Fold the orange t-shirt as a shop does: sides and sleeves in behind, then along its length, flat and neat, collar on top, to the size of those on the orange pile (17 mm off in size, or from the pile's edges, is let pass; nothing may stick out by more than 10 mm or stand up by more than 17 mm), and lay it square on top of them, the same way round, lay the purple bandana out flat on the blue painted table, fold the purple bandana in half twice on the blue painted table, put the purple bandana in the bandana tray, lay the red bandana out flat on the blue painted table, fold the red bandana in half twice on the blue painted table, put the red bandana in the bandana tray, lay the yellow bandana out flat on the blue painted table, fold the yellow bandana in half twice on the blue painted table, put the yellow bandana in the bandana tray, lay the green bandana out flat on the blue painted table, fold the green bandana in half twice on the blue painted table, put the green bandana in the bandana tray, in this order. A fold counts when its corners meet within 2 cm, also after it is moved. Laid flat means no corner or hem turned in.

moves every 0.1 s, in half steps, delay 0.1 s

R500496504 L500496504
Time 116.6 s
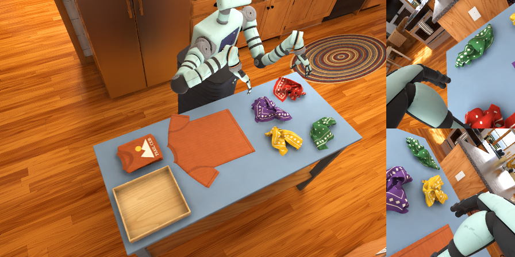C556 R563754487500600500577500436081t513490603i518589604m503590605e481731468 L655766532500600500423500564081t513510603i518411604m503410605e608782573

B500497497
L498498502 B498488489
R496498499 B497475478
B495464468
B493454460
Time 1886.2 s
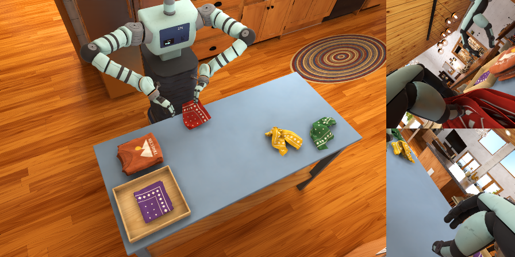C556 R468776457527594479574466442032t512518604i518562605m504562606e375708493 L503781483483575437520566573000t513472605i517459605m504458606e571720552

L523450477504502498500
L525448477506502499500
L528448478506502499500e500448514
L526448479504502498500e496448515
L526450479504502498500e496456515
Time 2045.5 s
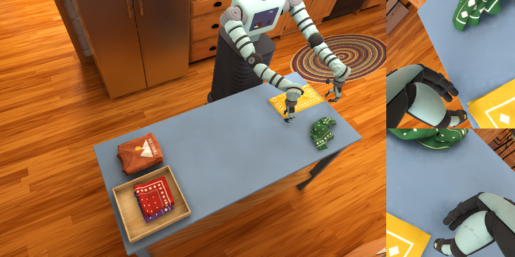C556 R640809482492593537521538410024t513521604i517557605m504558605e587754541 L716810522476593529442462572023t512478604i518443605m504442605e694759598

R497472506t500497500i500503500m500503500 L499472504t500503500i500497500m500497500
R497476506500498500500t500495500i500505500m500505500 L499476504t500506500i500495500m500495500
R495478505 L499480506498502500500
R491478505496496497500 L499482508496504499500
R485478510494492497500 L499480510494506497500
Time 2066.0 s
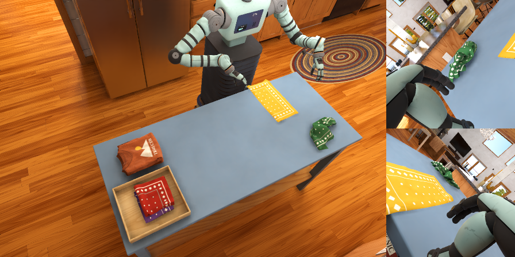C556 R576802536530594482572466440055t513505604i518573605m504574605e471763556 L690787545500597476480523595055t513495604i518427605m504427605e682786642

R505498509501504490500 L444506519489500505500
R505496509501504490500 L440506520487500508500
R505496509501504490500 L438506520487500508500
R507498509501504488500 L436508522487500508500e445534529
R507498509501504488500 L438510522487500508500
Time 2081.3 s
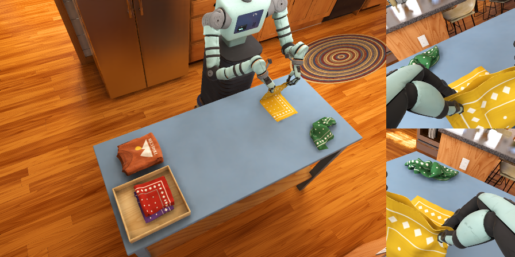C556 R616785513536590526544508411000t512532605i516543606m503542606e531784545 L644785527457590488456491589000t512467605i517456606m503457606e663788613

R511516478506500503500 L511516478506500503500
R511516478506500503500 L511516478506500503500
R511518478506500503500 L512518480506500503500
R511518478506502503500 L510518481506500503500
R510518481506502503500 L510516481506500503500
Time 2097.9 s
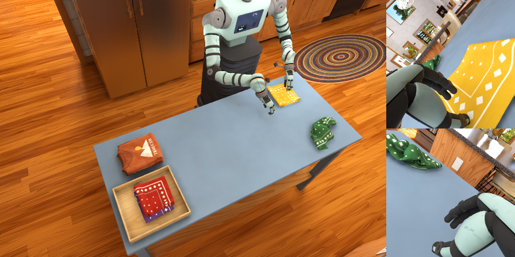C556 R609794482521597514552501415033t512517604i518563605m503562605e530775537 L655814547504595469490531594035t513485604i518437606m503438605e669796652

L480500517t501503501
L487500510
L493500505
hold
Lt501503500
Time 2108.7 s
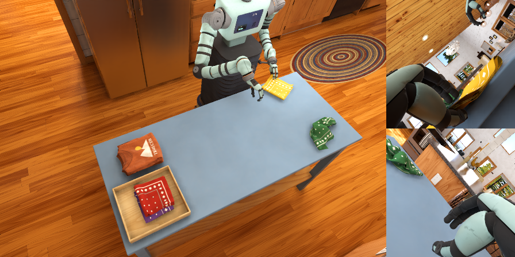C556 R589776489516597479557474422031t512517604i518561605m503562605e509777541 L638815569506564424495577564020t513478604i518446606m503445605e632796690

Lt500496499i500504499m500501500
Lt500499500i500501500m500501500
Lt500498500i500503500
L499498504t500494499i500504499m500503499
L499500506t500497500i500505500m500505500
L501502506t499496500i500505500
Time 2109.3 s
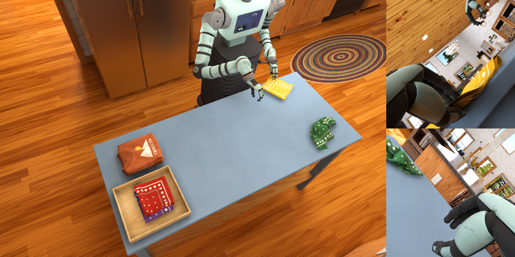C556 R589776489516597479557474422031t512517604i518561605m503562605e509777541 L638815570506564424495577564009t513472604i518451605m503448605e632796690

L501502506i500504500m500504500
L499502504t500497501i500506500m500505500
Lt500496500i500506499m500505500
L500498502t500495500m500505500
Lt500492499i499507498m500506499
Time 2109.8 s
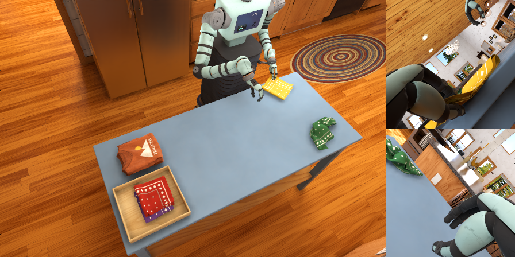C556 R589776489516597479557474422031t512517604i518561605m503562605e509777541 L638816570506564424495577564003t513471605i518456606m503455606e631796691

Lt500497499i499502499m500506499
Lm500507499
Lt501487496i499508497m500504498
L500498502t502479494i499511496m501505497
Lt503474491i499514494m501506495
Lm501507496
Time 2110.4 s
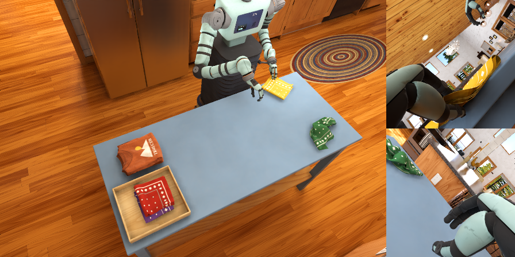C556 R589776489516597479557474422031t512517604i518561605m503562605e509777541 L638816570506564423495577564002t512472606i518458605m503457606e631796691

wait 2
Lt504476491
hold
L500496502
L500492500502500500500i502515494
L500486496
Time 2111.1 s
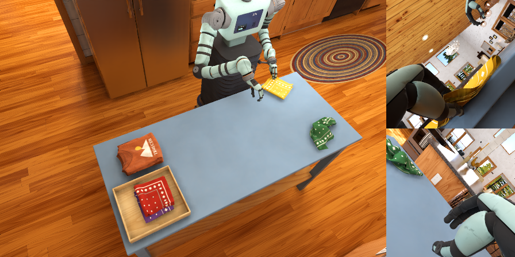C556 R589777489516597479557474422031t512517604i518561605m503562605e509777541 L638816570506564424495577564001t511470606i514456606m503457606e631796691

L500480496502500500500
L501474494504502500500
L501470492e543500493
L501470494502500500500e539500491
L503470494502500500500e535502490
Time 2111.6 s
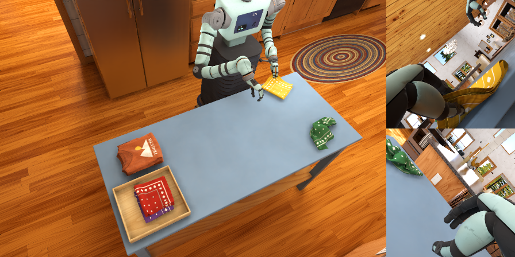C556 R589776489516597479557474422031t512517604i518561605m503562605e509777541 L638812569506566425496575566001t512470606i518457606m503457606e639796690

L505470491502500502500e534502486
L504468487502498502500
L506464487502498500500
L508462485502500500500
L510460483502500500500
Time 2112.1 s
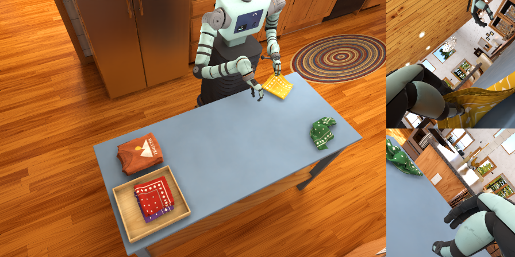C556 R589776489516597479557474422031t512517604i518561605m503562605e509777541 L639803565506568427495573568001t512470606i518457606m503457606e648796685

L512458480502498500500
L514456480502498500500
L514454480504498500500
L513454478
L513454478502498500500
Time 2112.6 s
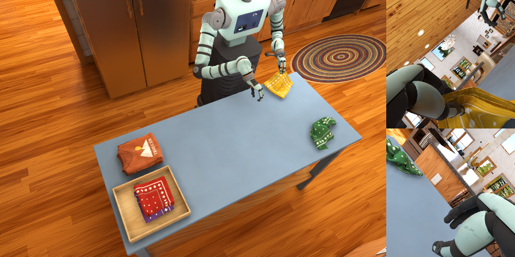C556 R589776489516597479557474422031t512517604i518561605m503562605e509777541 L643792560507570429494571570001t512470606i518457606m503457606e658797675

L514456480504498500500
L512456482
L514456482502496502500e526496452
L516454482502494502500e522496451
L520452483500494500500
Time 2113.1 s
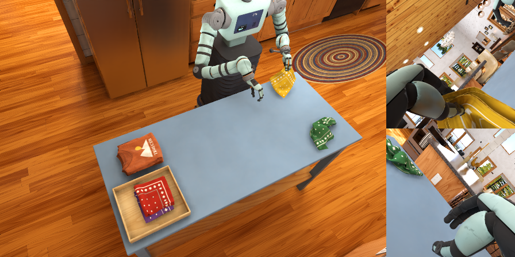C556 R589776489516597479557474422031t512517604i518561605m503562605e509777541 L647780554508572432492569572001t512470606i518457606m503457606e666797662

L524450483500494500500
L528448484502494500500
L530446484502494500500
L533444486502492500500
L533444486502492500500
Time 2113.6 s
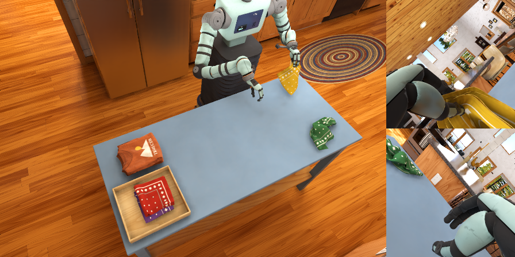C556 R589776489516597479557474422031t512517604i518561605m503562605e509777541 L654767548511574433488568573001t512470606i518457606m503457606e672794649

L533446486502492500500
L533446488502492500500
L533446488502492500500
L533448490502492500500
L533452490500494500500e526468465
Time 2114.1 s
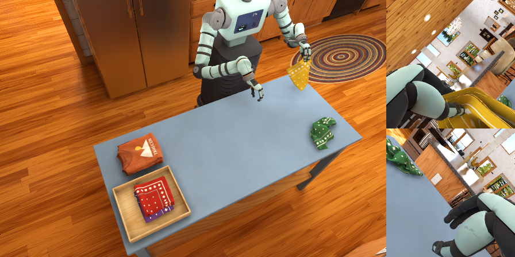C556 R589776489516597479557474422031t512517604i518561605m503562605e509777541 L663753544516575436483566573001t512470606i518457606m503457606e677788634

L531456492500494500500
L527460493502494500500
L523464493502494500500
L520470496
L516474498500496500500
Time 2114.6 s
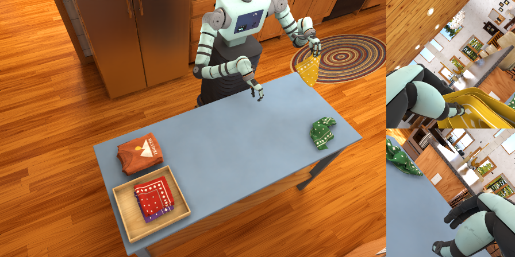C556 R589776489516597479557474422031t512517604i518561605m503562605e509777541 L672742541519577439478564573001t512470606i518457606m503457606e683780625

L510480499
L506486499500498500500
hold
hold
hold
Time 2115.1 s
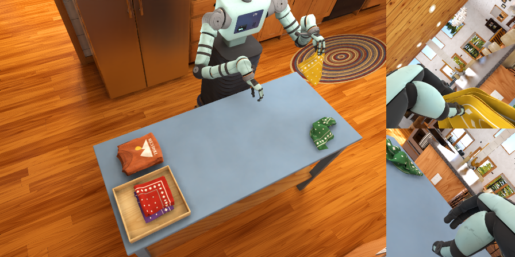C556 R589776489516597479557474422031t512517604i518561605m503562605e509777541 L675738540520577439477564573001t512470606i518457606m503457606e685777623

hold
hold
L499498504
hold
hold
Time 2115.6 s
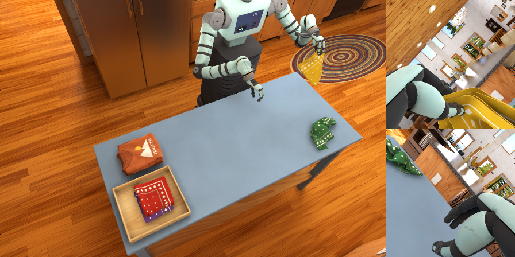C556 R589776489516597479557474422031t512517604i518561605m503562605e509777541 L675738540520577439477564573001t512470606i518457606m503457606e684777623

hold
hold
hold
B500499500
B500496500
B500491500
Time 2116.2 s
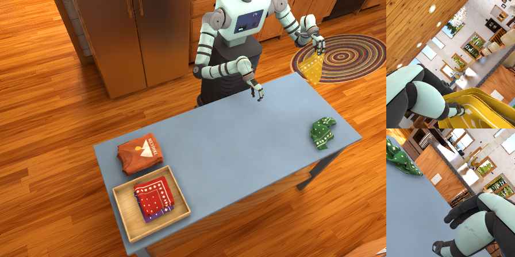C556 R589776489516597479557474422031t512517604i518561605m503562605e509777541 L675738541520577439477564573001t512470606i518457606m503457606e684777623

B501485500
B501479500
B501473500
B501468500
B501464500
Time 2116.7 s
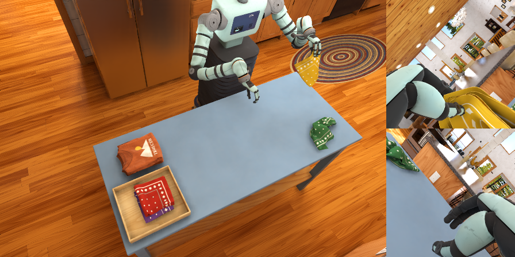C556 R581776485516597479557474422031t512517604i518561605m503562605e500777536 L667738536520577439476564573001t512470606i518457606m503457606e676777618

B502459501
B502454501
B502450500
B502446500
B502443500
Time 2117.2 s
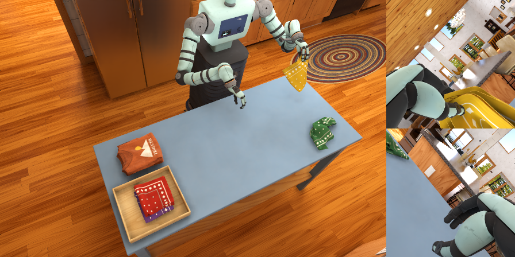C556 R560776474516597479557474422031t512517604i518561605m503562605e480777525 L646738525520577439476564573001t512470606i518457606m503457606e655777607

B502440500
B503436500
B503433501
B503432501
B503430500
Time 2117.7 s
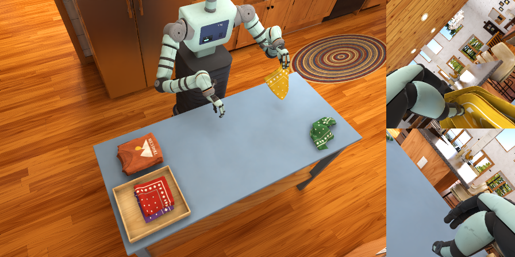C556 R530776457516597479558474422031t512517604i518561605m503562605e450777508 L616738509520577439476564573001t512470606i518457606m503457606e625777591

B503429500
B502428501
B502427501
B503428500
B503428500
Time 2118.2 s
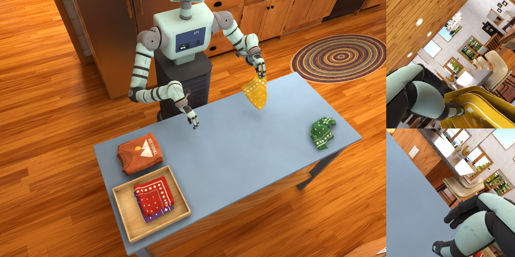C556 R495776438516597479558474423031t512517604i518561605m503562605e415778489 L581738490521577439476564573001t512470606i518457606m503457606e590777572

B503429500
B503431501
B503432501
B502434500
B502437500
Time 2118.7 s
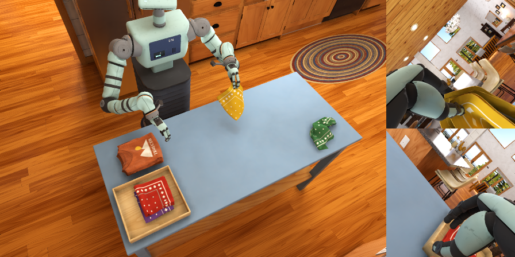C556 R461777419516597479558474423031t512517604i518561605m503562605e381777470 L547738471521577439476564573001t512470606i518457606m503457606e556777553

B502440500
B502443501
B502447501
B502451500
B502455500
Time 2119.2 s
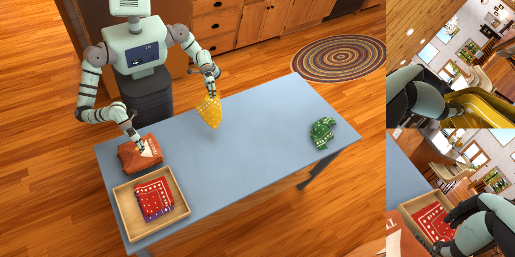C556 R432777403516597479558474423031t512517604i518561605m503562605e352777454 L518738455521577439476564573001t512470606i518457606m503457606e527777538

B502460500
B502465500
B501469500
B501474500
B501480500
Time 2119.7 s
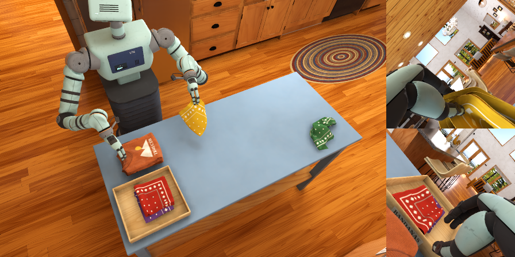C556 R413777393516597479558474423031t512517604i518561605m503562605e334777444 L499738444521577439476564573001t512470606i518457606m503457606e508777527

B500486500
B500492500
B501496500
B502497494
B504493483
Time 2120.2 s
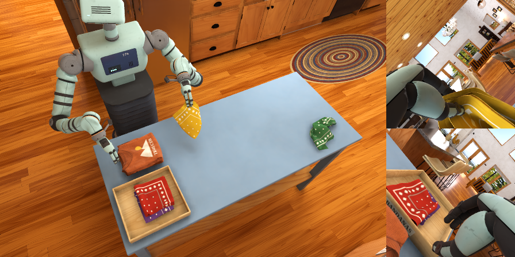C556 R407776389516597479558474423031t512517604i518561605m503562605e328777440 L493738441521577439476564573001t512470606i518457606m503457606e502778524

B507487471
R492500497 B510481460
B513477449
B515473441
B516470434
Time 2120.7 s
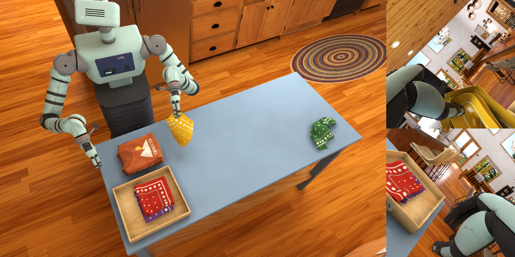C556 R389776383514597478550474417031t512517604i518561605m503562605e311778442 L479738425514577437484564575001t512470606i518457606m503457606e495777502

B517468429
B517466425
B517465424
B517466426
B517468430
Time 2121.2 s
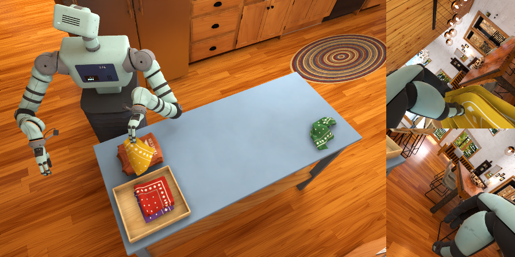C556 R330776374507597475523474406031t512517604i518561605m503562605e276778452 L429738388495577436506564577001t512470606i518457606m503457606e469777460

B516470434
B514473441
B512477450
B510482460
B508487470
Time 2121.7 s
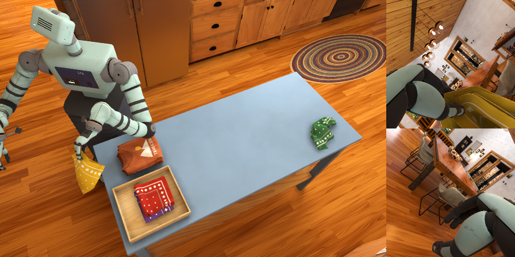C556 R281777379501597474500474403031t512517604i518561605m503562605e248778468 L381738369480577439525564573001t512470606i518457606m503457606e438777430

B505492482
hold
hold
hold
hold
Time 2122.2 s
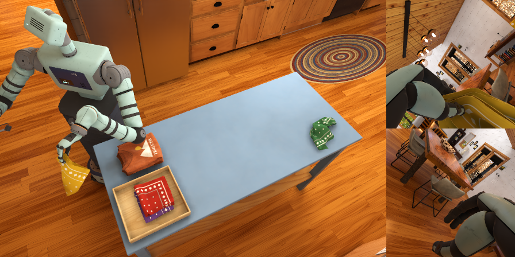C556 R270777382499597474494474404031t512517604i518561605m503562605e242778473 L369738366477577440529564571001t512470606i518457606m503457606e429778424

hold
hold
hold
hold
hold
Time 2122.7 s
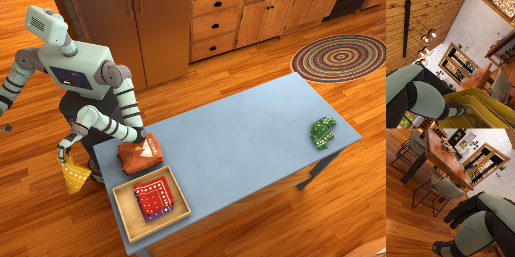C556 R270777382499597474494474404031t512517604i518561605m503562605e242778473 L369738366477577440529564571001t512470606i518457606m503457606e429777424

hold
hold
hold
hold
hold
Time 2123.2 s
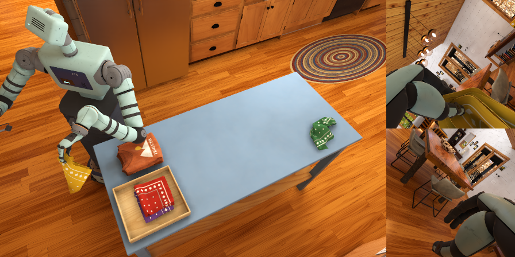C556 R270777382499597474494474404031t512517604i518561605m503562605e242778473 L369738366477577440529564571001t512470606i518457606m503457606e429777424

hold
hold
hold
hold
hold
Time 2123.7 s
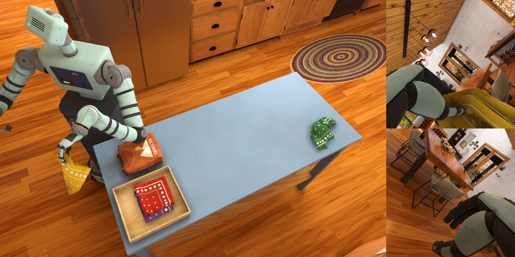C556 R270776382499597474494474404031t512517604i518561605m503562605e242778473 L369738366477577440529564571001t512470606i518457606m503457606e429777424

hold
hold
hold
hold
hold
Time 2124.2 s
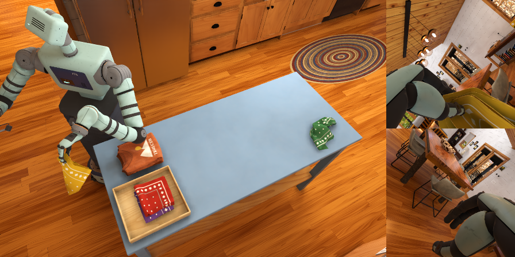C556 R270776382499597474494474404031t512517604i518561605m503562605e242778473 L369738366477577440529564571001t512470606i518457606m503457606e429777424

hold
hold
hold
hold
hold
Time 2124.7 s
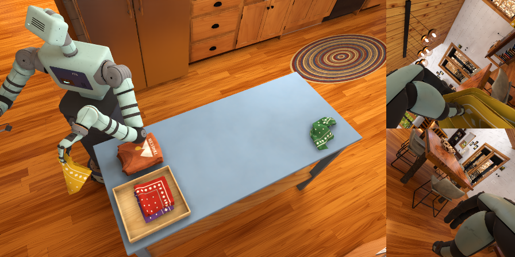C556 R270776382499597474494474404031t512517604i518561605m503562605e242778473 L369738366477577440529564571001t512470606i518457606m503457606e429777424

hold
hold
hold
hold
hold
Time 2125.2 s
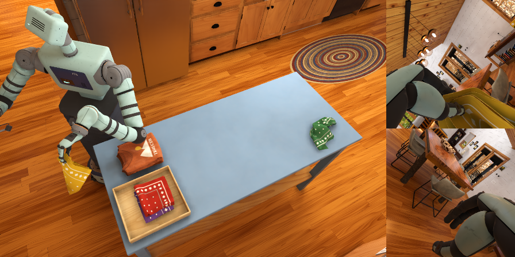C556 R270776382499597474494474404031t512517604i518561605m503562605e242778473 L369738366477577440529564571001t512470606i518457606m503457606e429777424

hold
Le508494499
Le537472493
Le565448490
Le573434491
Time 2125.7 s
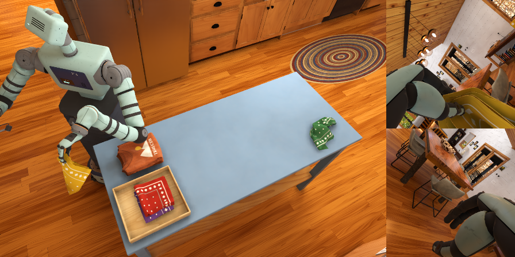C556 R270777382499597474494474404031t512517604i518561605m503562605e242778473 L369738366477577440529564571001t512470606i518457606m503457606e433775423

Le568426494
Le560424495
Le552424498
Le532446500
hold
